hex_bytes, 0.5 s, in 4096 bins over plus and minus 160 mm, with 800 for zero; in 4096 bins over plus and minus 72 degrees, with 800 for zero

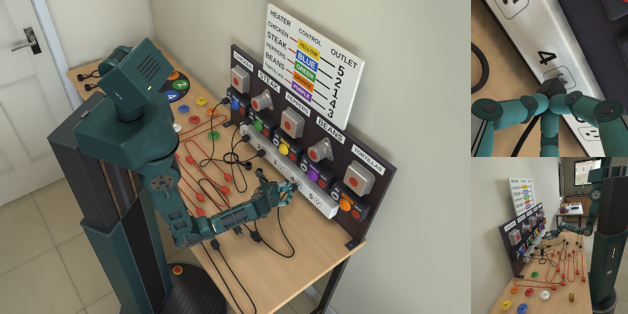R 221 1229 963, 75 39 54, 67 -46 -59, 4, tips 0 -10 150, 7 4 149, -10 6 150. Base. Camera 1308, 1 73 68, 100 -1 0

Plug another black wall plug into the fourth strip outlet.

8648368F3800800800FFF80081D7F47D47E37E58257F47F07FE8007FF
